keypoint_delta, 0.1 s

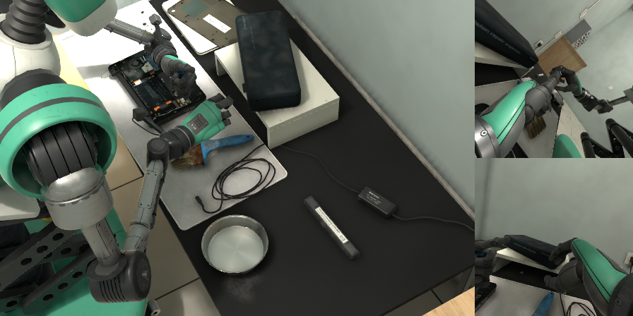R -126 1266 1111, 27 67 69, 73 -61 30, 32, tips 15 23 125, 24 70 125, 6 70 125, -10 40 66, -21 39 59. L -238 1281 1184, -24 -4 -97, -97 2 24, 0, tips 67 -94 80, 23 -42 60, 5 -41 60, -12 -35 47, -29 -43 56. Camera 1412, -5 79 61, 100 6 0

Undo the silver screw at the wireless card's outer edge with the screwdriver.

R500501500504497502497503499t500500499i500500500l500500500 L500507499498498501498499501t498499500i500497496m500497495r500498499l500499499
